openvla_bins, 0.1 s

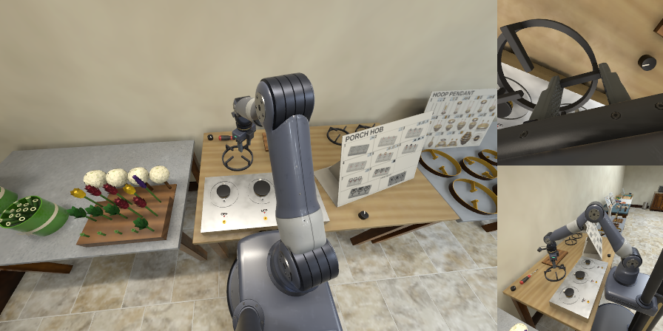R -20 -96 817, 0 58 81, 65 -61 44, 50. Base. Camera 778, 0 -59 -81

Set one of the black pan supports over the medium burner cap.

120 143 114 127 128 127 92 128 128 128
